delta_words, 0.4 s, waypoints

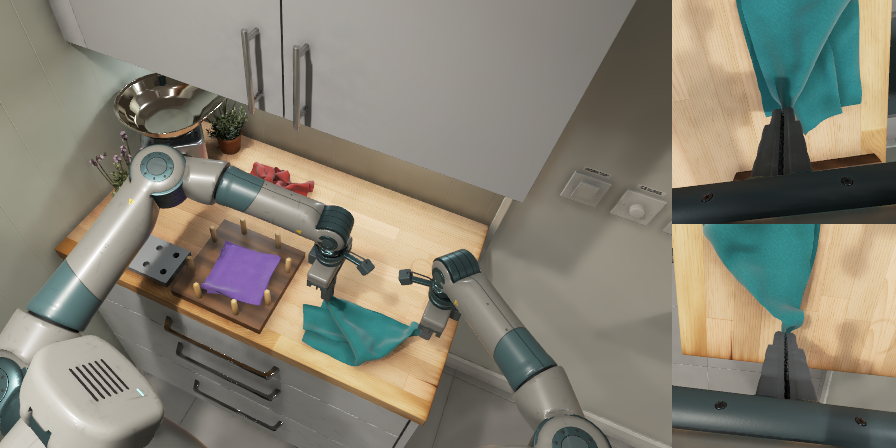R 267 1025 488, 0 100 0, 43 0 90, 2. L 44 1031 581, 1 100 0, -43 0 -90, 2. Base. Camera 1092, 5 79 61, 100 -6 0

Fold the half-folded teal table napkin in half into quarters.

R left 6 up 21 near 9 tipaway 0 open 2 L left 8 up 28 near 2 tipaway 0 open 1 B500500500
